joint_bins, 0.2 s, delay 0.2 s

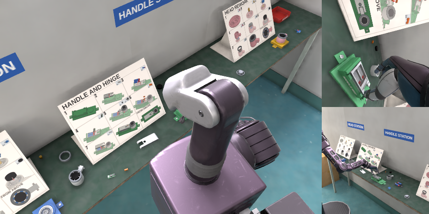R joints 21 35 -35 83 -4 -55 14, 546 -311 69, 15 -58 -80, 97 25 0, 32, tips 13 9 105, 12 70 106, 5 36 62, -8 34 55, -18 33 50. Torso joints 743. Base. Camera -110 165 1025, 56 -29 -78, -46 -89 0

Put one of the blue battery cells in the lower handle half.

125 145 123 135 142 150 113 130 128 128 128 128 128 128 128 128 128 128 128 128 128 128 128 128 128 128 128
